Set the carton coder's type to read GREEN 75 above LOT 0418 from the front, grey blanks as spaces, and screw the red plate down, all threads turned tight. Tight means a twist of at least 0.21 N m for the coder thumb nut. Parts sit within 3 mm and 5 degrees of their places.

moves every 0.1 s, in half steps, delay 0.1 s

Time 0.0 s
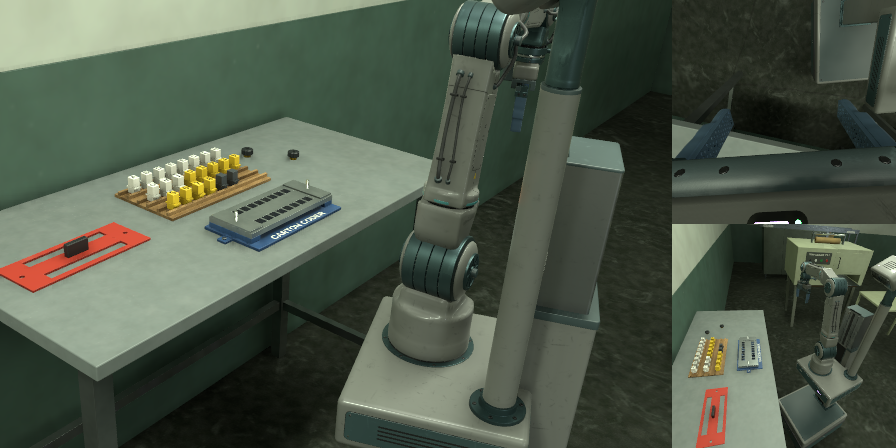C526 R606617629500600499475499403110e568558550

hold
B500500498
B500500491
B500500481
B500500469
R502500499 B500500460
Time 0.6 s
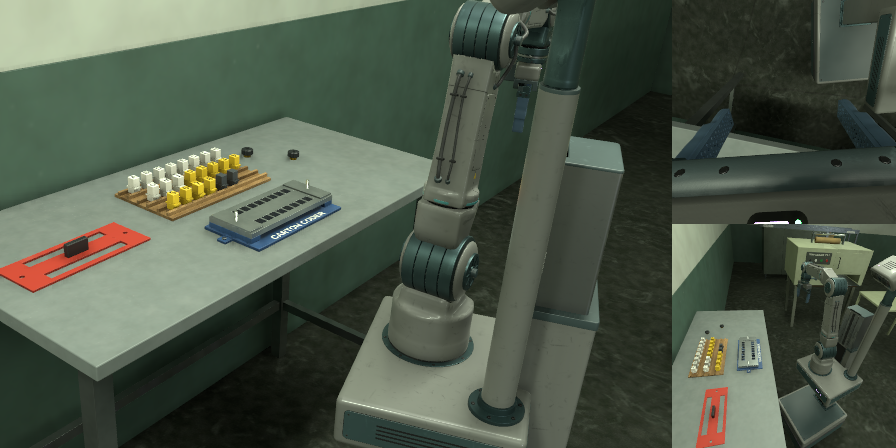C526 R608617628500600499473499404110e569558550

B500500451
B500500444
B500500437
B500500430
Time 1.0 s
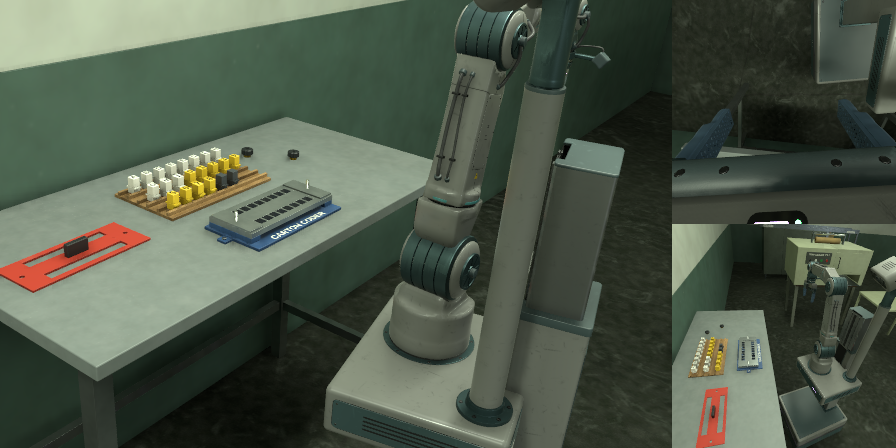C526 R621617623500600499461499408110e571558550

B500500424
R502500499 B500500419
B500500416
B500500413
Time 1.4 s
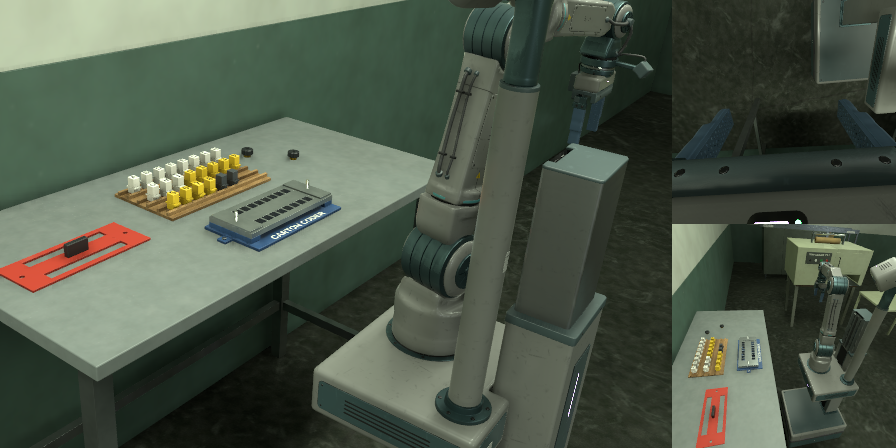C526 R639617611500600499443499418110e575558551

B499500412
B499500412
B500500413
B500500414
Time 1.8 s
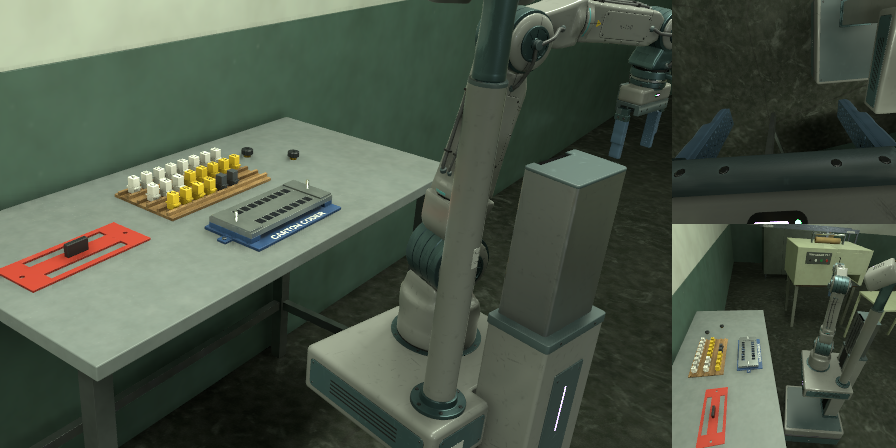C526 R657617593500600500425499434110e581558550

B500500418
B500500422
B500500428
B500500434
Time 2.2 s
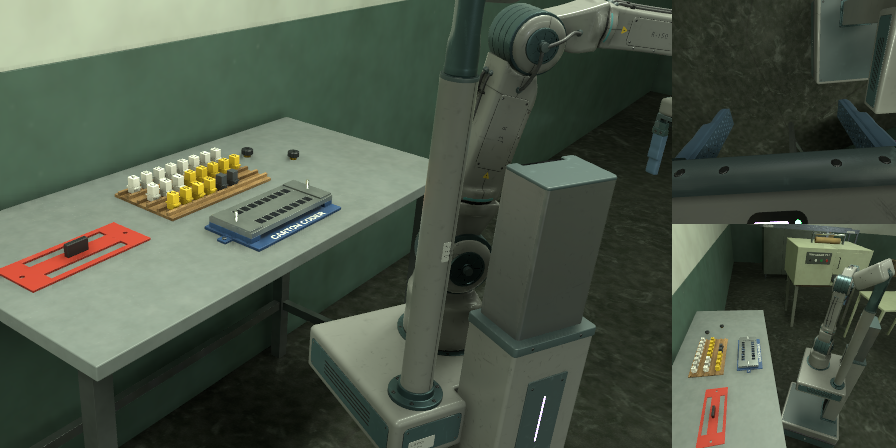C526 R669617572500600500411499454110e585558548

B500500442
R498500501 B500500450
B500500459
B500500468
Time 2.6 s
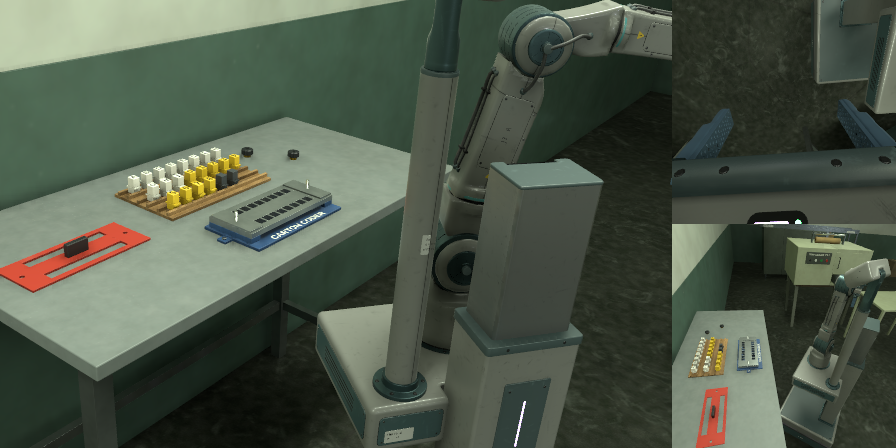C526 R675617556499600500405499469110e588558546

R501500502 B500500478
B500500487
B501500498
B505500510
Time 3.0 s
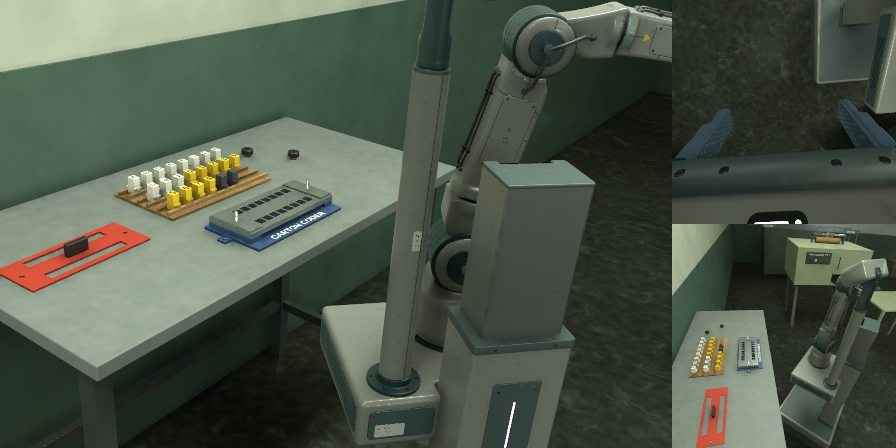C526 R676617549500600500403499476110e589558545

B510500524
R499500504 B517501538
B523501550
B528501559
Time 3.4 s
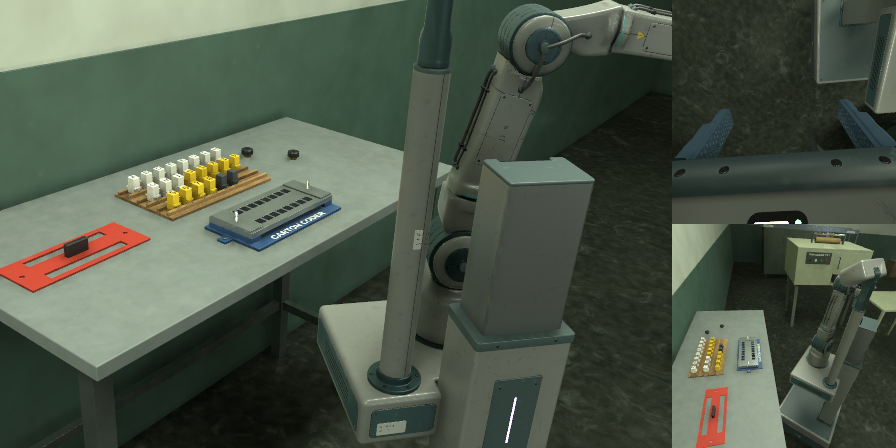C526 R674617557499600500404499471110e587558549

B532502566
B535502574
R499500502 B537503580
B539503582
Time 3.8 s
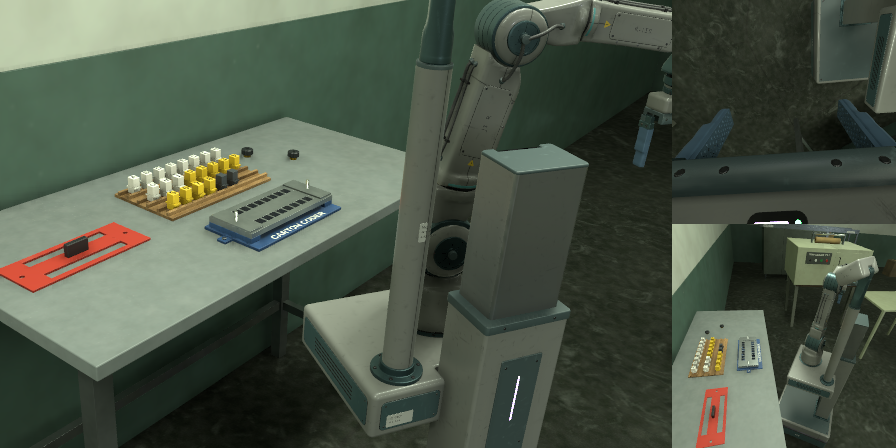C526 R664617587500600500411499454110e579558563

B539503584
B539503581
B537503578
B534503571
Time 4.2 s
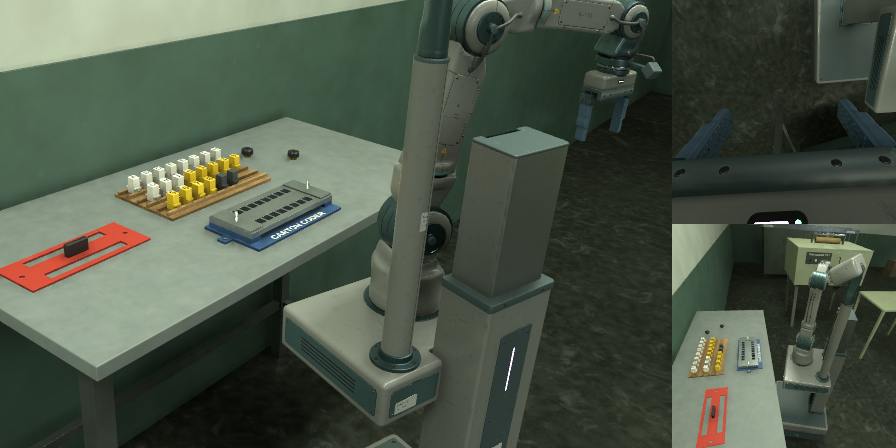C526 R643617622500600499424499435110e566558578

B530502563
B526502553
B521501543
B516501532
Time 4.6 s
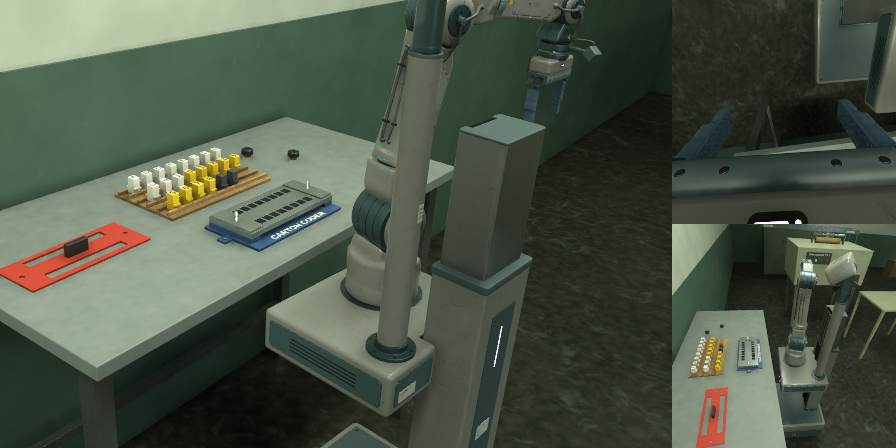C526 R620617645500600499438499422110e553558588

R501498498 B510501519
R503498497
hold
hold
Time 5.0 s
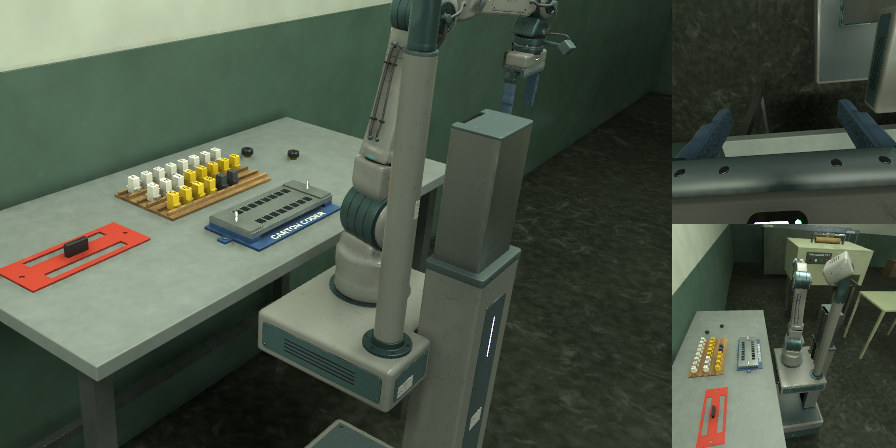C526 R611617652500600499443500418110e548558591

hold
hold
hold
R481502505500494500500 B500500500
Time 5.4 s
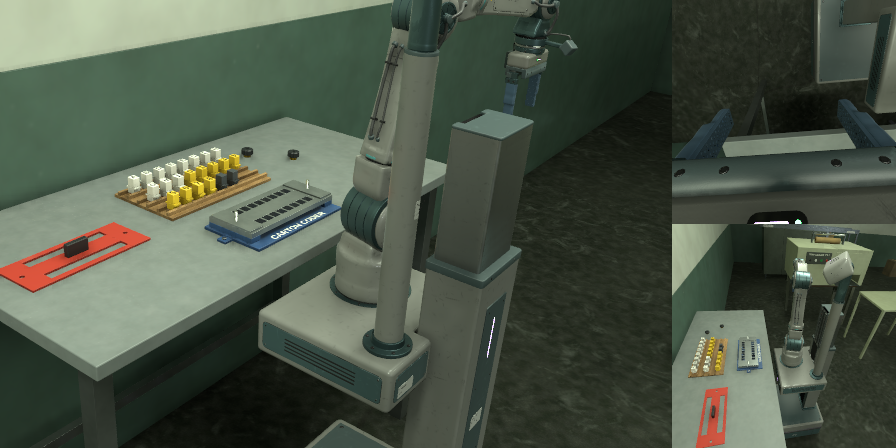C526 R612617651500600499443499418110e549558591

R457506509502488499500
R427510515502482499500
R410514519500478500500
R396516523500476500500
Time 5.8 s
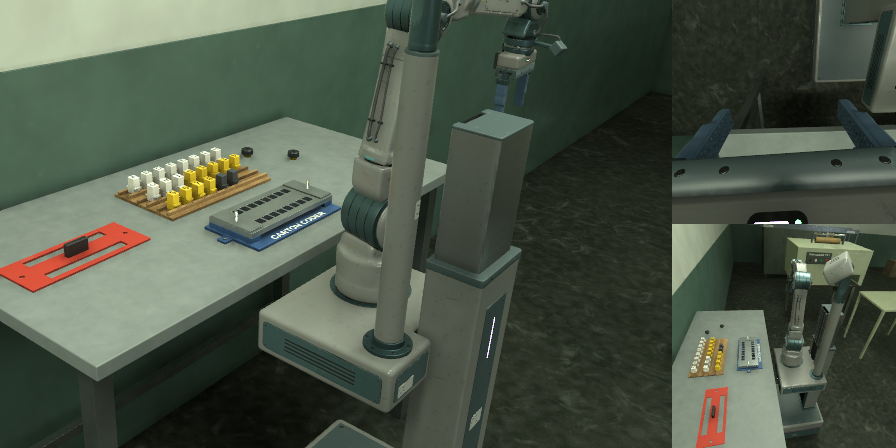C526 R604618653500600500449500414110e545557588

R391516524500476500500
R388516523500476500500
R389516525500476500500
R389516525501474502500
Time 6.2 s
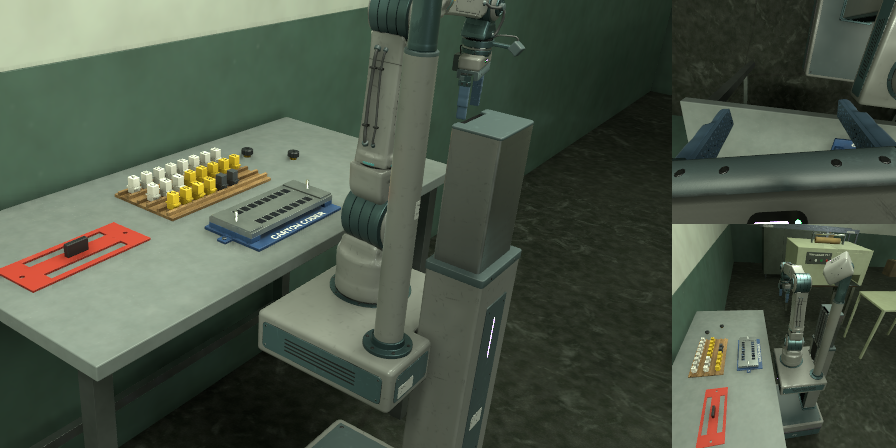C526 R583621657501600500464500407110e537557583

R388516523501476502500
R388518523500476500500
R389518525500476500500
R389516525501476502500
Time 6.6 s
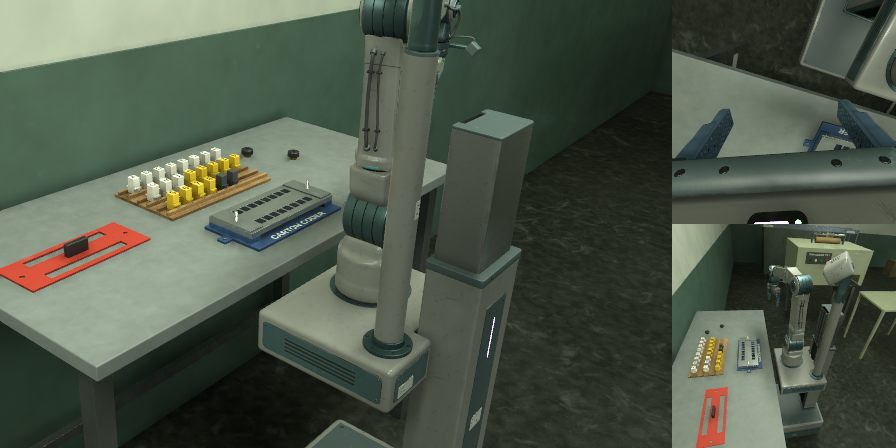C526 R560625662501600500481500402110e533557579

R389516525501476502500
R389518525500476500500
R389518525500476500500
R389516525501476502500
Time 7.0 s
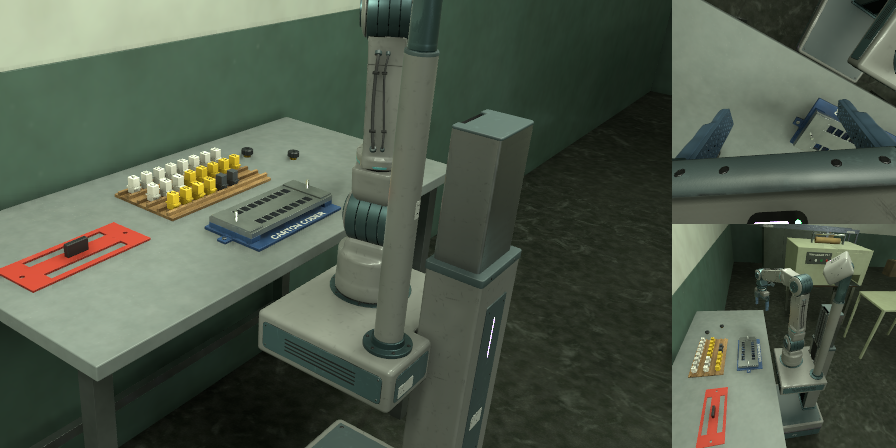C526 R537628667501600500498500400110e532557580

R388516523501476502500
R388518523501476502500
R388518523500476500500
R389516525500476500500
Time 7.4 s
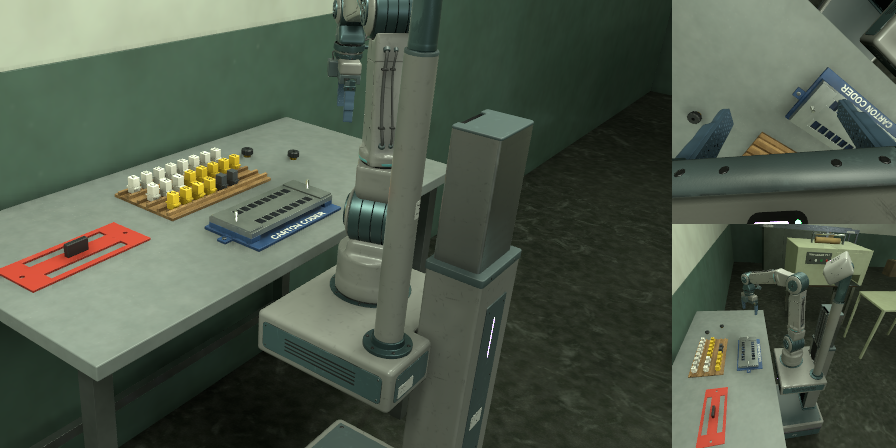C526 R514632671500600500515500401110e533557587

R389516525500476500500e508512572
R389518525501476502500e506516581
R391518524501476502500
R386518523501474502500
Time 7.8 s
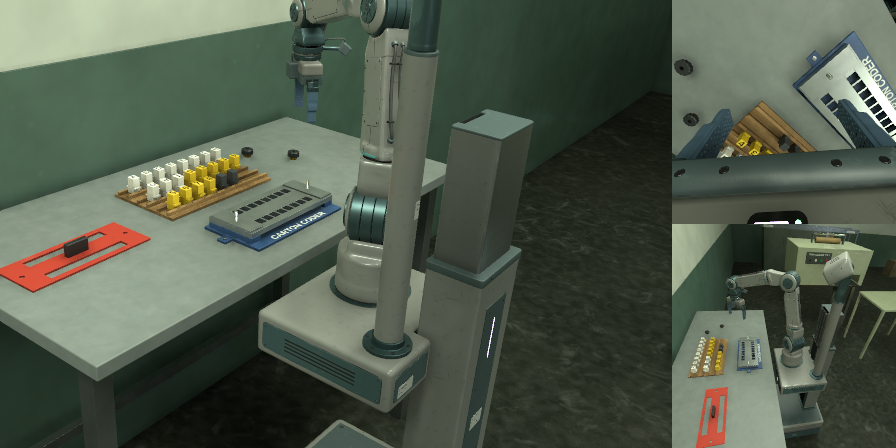C526 R492635676501600500531500405110e535559601

R386518523500476500500
R389518525500476500500
R391518524500476500500
R388518523501476502500
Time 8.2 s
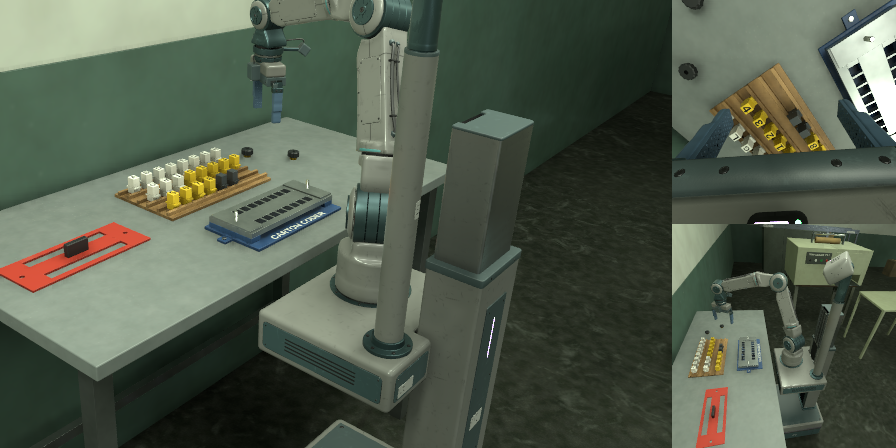C526 R469639681501600500547500412110e530566619

R388518523501476502500
R388518523501476502500
R390518522500476500500
R396522523500476500500
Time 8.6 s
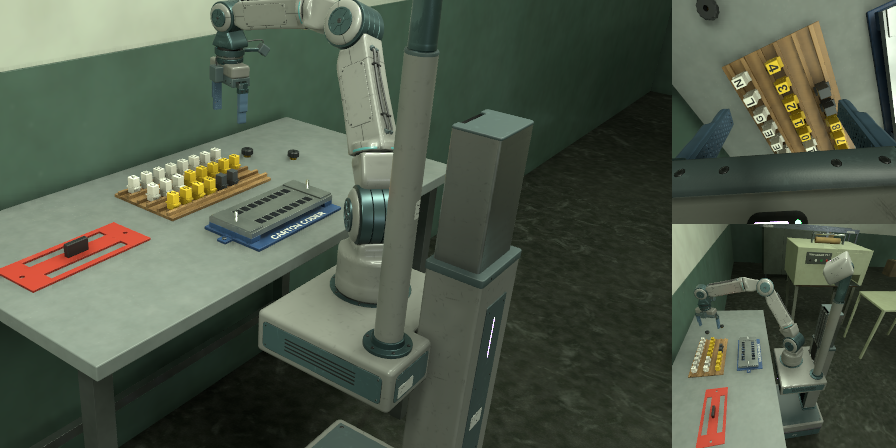C526 R446642685500600500562500421110e517576634

R406528520500476500500
R429536514502476501500
R453540510502476501500
R479534506501480502500
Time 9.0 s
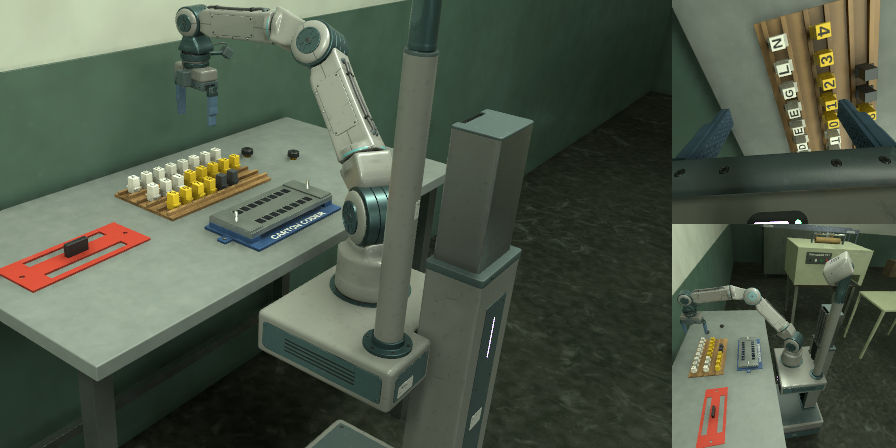C526 R427648689501600500574499433110e501589642

R492524502500484500500
hold
R499502498500496500500
hold
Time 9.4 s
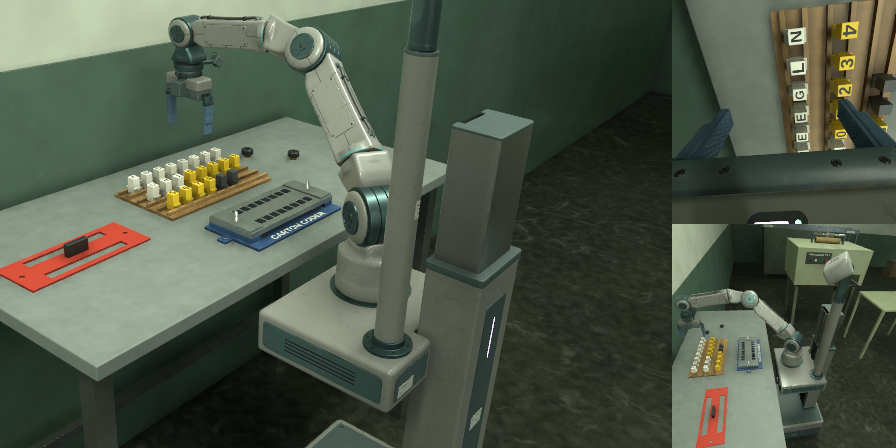C526 R424653690501600500581500442110e499592644

R502500501
R502502499501500502460
R507518494501500502460
R511536487500500500460
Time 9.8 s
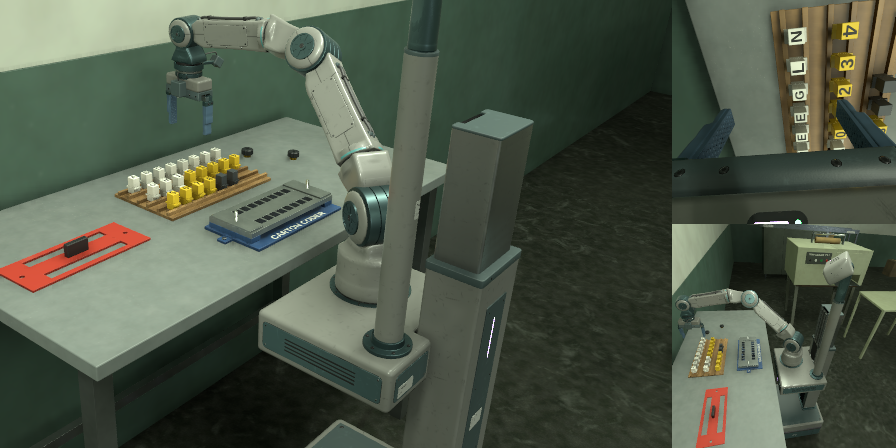C526 R424653690500600500582500442092e499592644

R515560480500500500466e522494505
R516574475500498500500e523496509
R514574482
R506560490
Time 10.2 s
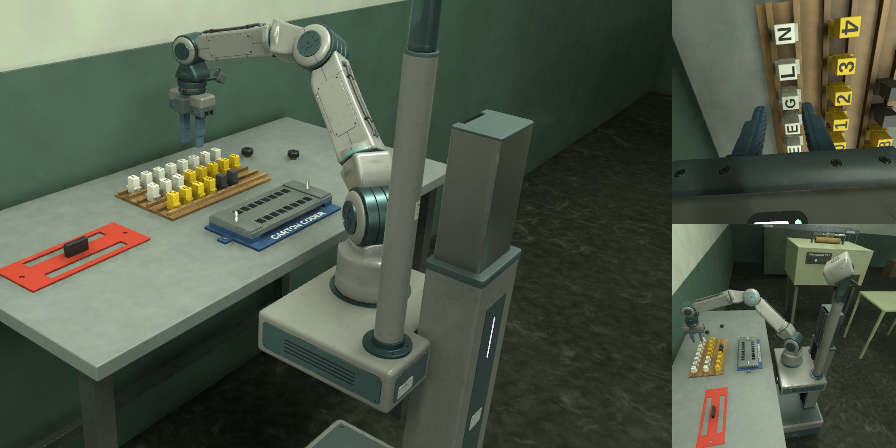C526 R427664686500600500582500443036e503591645

R501540498
R500524500
hold
hold
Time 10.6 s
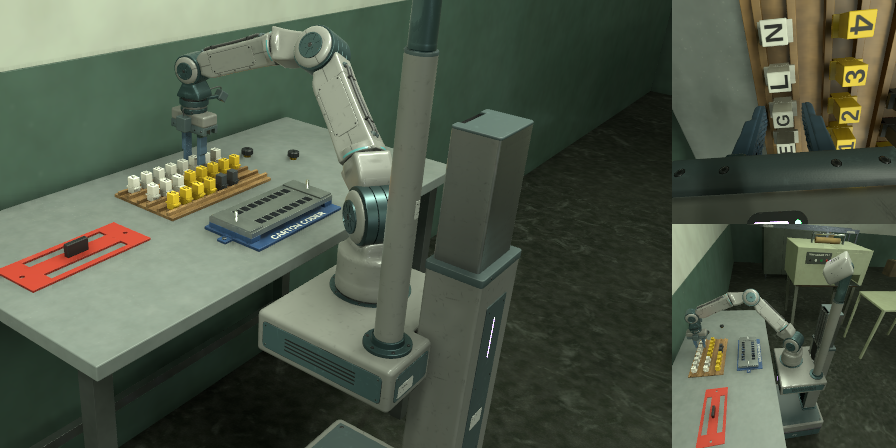C526 R428673685500600500582500443036e504592646

hold
R501500502500500500476
R501500502
hold
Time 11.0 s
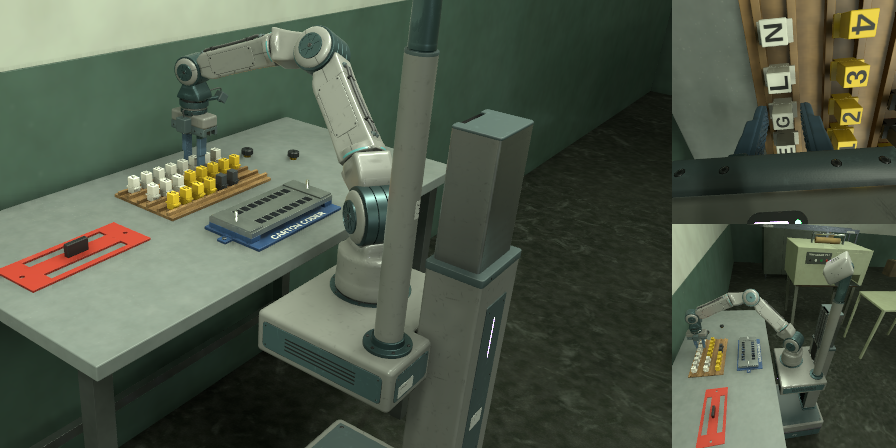C526 R427674685500600500582500443019e504592646

hold
hold
R500500500500500500490
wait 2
R500476500
R501450496
R510424483
R520420464
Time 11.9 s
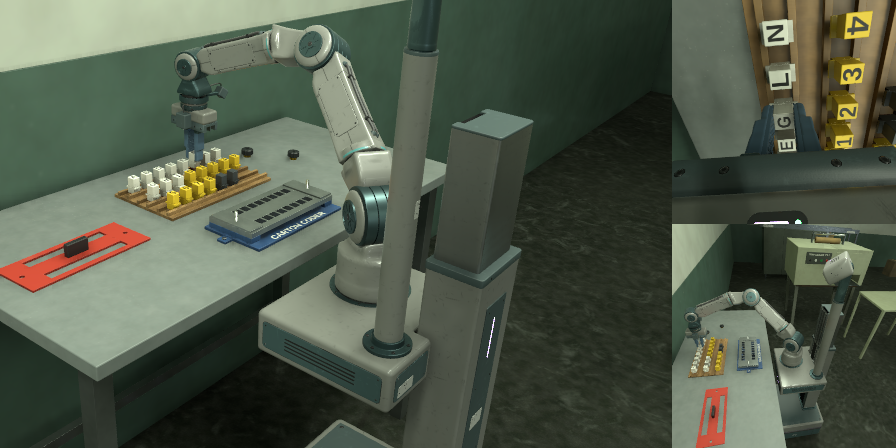C526 R428669685500600500582500443019e504591645

R535440435
R545470412
R553490400
R554496397e551440433
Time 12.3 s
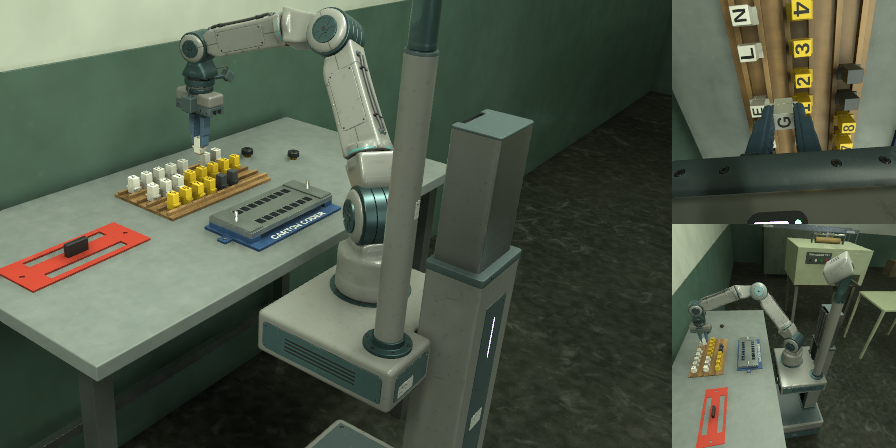C526 R434658673500600500582500443019e512579636

R554500397e547446428
R554500399e544450421
R554500397e539452411
R554498397
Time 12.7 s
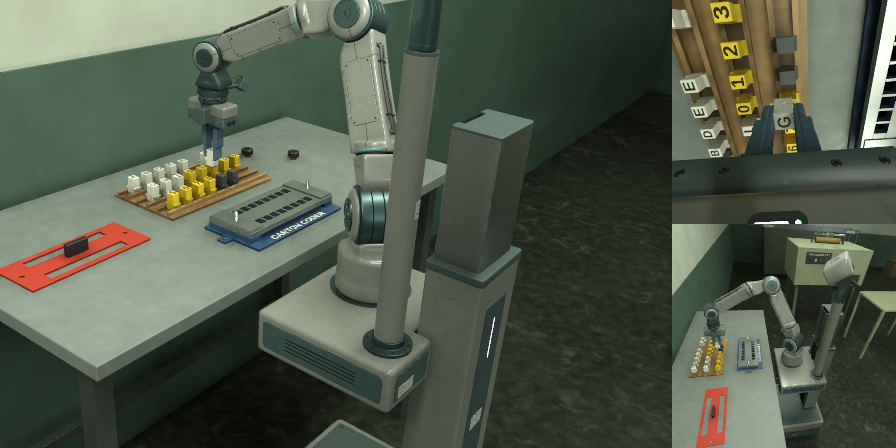C526 R445657652500600500582501443019e521567620

R554498399
R553498400
R550504405
R545510412
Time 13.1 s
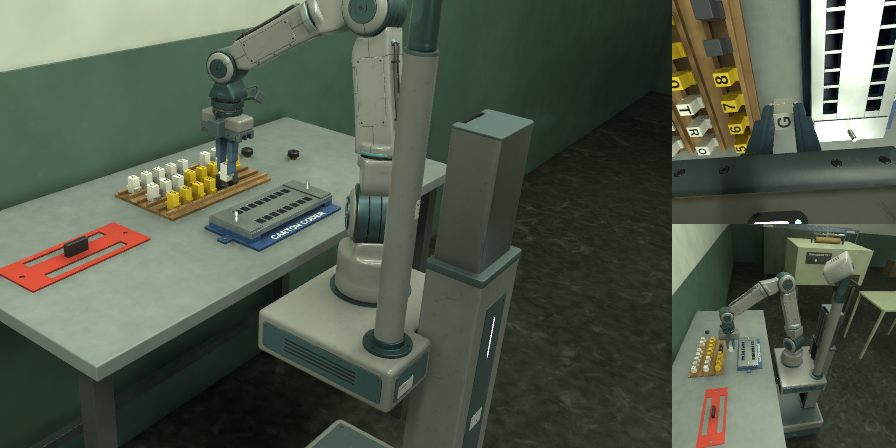C526 R456657632500600500582500443019e527559598

R533524438
R520536464
R507536488
R501524496
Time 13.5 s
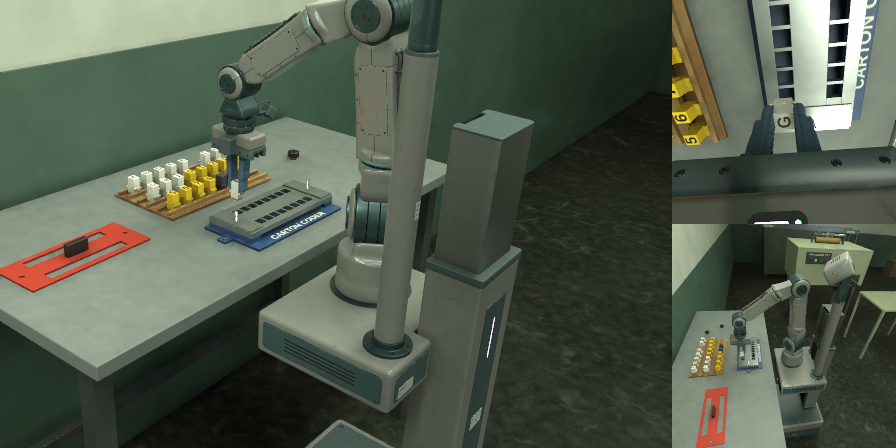C526 R463662618500600500582500443019e528557580

R499510498
hold
hold
R500500500
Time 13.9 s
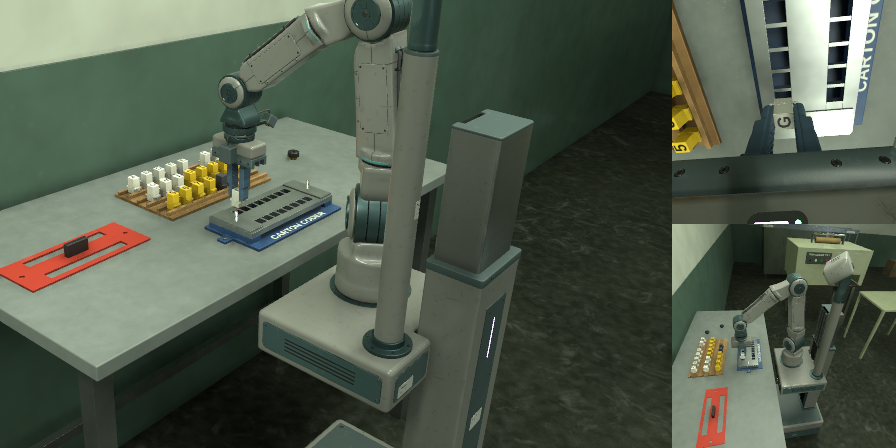C526 R464665618500600500582500443019e528557583

hold
R501504502
R501508504500502500500
R501512502
R500512500
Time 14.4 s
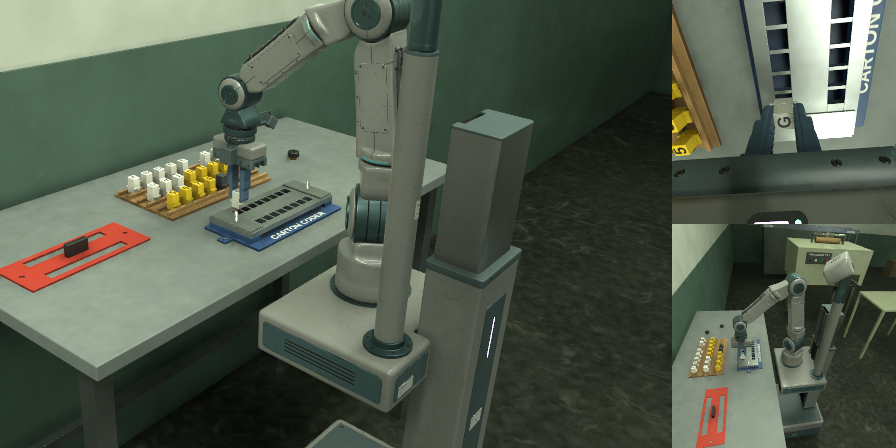C526 R464666618500600500582500443019e528557584

R500510500
R501510502
R500510500
R500512500
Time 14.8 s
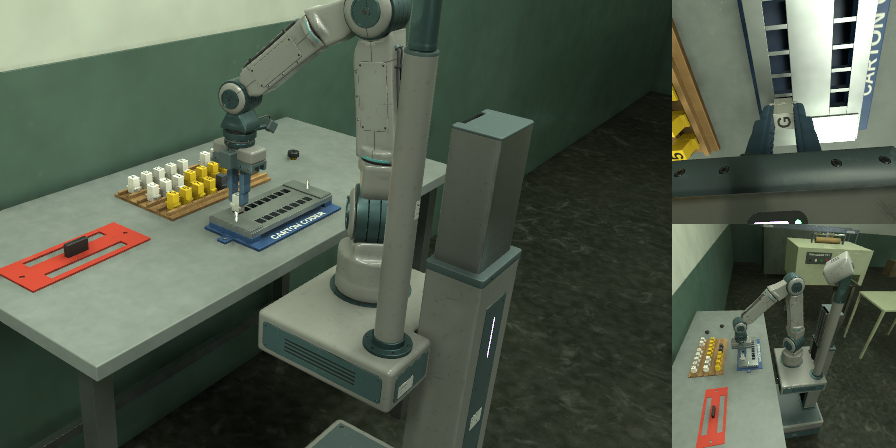C526 R464669618500600500582500443019e527557587

R500512500
R500510500
R500510500
R500510500
